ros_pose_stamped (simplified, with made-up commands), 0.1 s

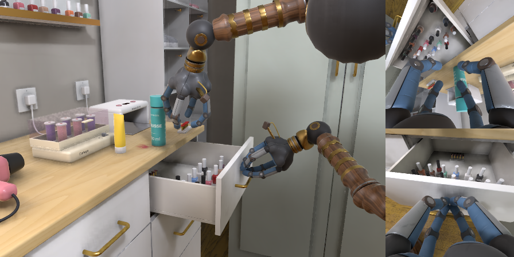R 590 -186 106, 68 51 -53, 12 -79 -60, 5, tips 0 -12 179, 11 1 179, 0 13 179, -13 0 179. L 678 41 314, 40 -10 -91, -40 88 -27, 60, tips 0 40 178, 39 0 178, 0 -39 179, -40 0 178. Camera -99 684 532, 73 -64 -24, -66 -75 0
right_pose: {position: {x: 0.5899, y: -0.1862, z: 0.1057}, orientation: {x: -0.872, y: 0.067, z: -0.366, w: 0.318}}
right_gripper: {position: 0.0054}
right_thumb: {thumb_x: 0.0000, thumb_y: -0.0117, thumb_z: 0.1789}
right_index: {index_x: 0.0114, index_y: 0.0006, index_z: 0.1789}
right_middle: {middle_x: -0.0004, middle_y: 0.0134, middle_z: 0.1792}
right_ring: {ring_x: -0.0128, ring_y: 0.0004, ring_z: 0.1793}
left_pose: {position: {x: 0.6777, y: 0.0408, z: 0.3136}, orientation: {x: -0.228, y: 0.951, z: -0.096, w: 0.187}}
left_gripper: {position: 0.0598}
left_thumb: {thumb_x: 0.0000, thumb_y: 0.0399, thumb_z: 0.1785}
left_index: {index_x: 0.0393, index_y: -0.0002, index_z: 0.1785}
left_middle: {middle_x: 0.0000, middle_y: -0.0394, middle_z: 0.1786}
left_ring: {ring_x: -0.0396, ring_y: 0.0001, ring_z: 0.1784}

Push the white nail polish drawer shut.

right_pose: {position: {x: 0.6299, y: -0.1649, z: 0.1058}, orientation: {x: -0.871, y: 0.069, z: -0.370, w: 0.317}}
right_gripper: {position: 0.0038}
right_thumb: {thumb_x: 0.0000, thumb_y: -0.0114, thumb_z: 0.1787}
right_index: {index_x: 0.0124, index_y: -0.0003, index_z: 0.1787}
right_middle: {middle_x: -0.0001, middle_y: 0.0123, middle_z: 0.1786}
right_ring: {ring_x: -0.0117, ring_y: -0.0001, ring_z: 0.1793}
left_pose: {position: {x: 0.6725, y: 0.0657, z: 0.3338}, orientation: {x: -0.223, y: 0.935, z: -0.120, w: 0.250}}
left_gripper: {position: 0.0599}
left_thumb: {thumb_x: 0.0000, thumb_y: 0.0400, thumb_z: 0.1785}
left_index: {index_x: 0.0395, index_y: -0.0002, index_z: 0.1785}
left_middle: {middle_x: 0.0000, middle_y: -0.0395, middle_z: 0.1785}
left_ring: {ring_x: -0.0397, ring_y: 0.0001, ring_z: 0.1784}
